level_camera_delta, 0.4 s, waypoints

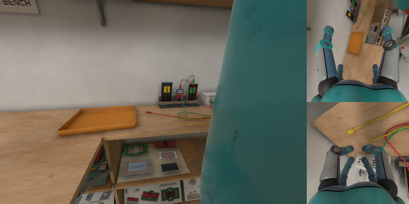R 461 181 518, 38 85 36, -53 -12 84, 31, tips 0 -22 123, 22 0 123, 0 22 123, -22 0 123. L -246 -162 17, 39 55 74, 85 9 -52, 126, tips 0 73 123, 73 0 123, 0 -73 123, -73 0 123. Base. Head -57 20. Camera 281, 0 34 94, 100 0 0

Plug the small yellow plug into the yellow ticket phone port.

R535520500515558509501t500500500i500500500m500500500r500500500 L500500500 B500500500
